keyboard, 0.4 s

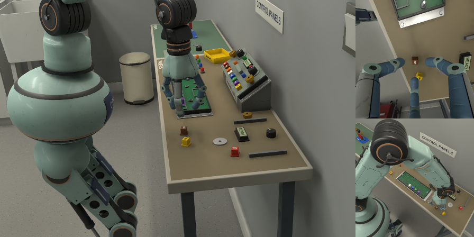R -19 469 1044, 0 100 0, 77 0 -64, 47, tips 0 -31 146, 28 16 146, -28 16 146. Base. Camera 542, -3 43 90, 100 7 0

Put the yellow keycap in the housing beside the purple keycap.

> d2 f22 s62
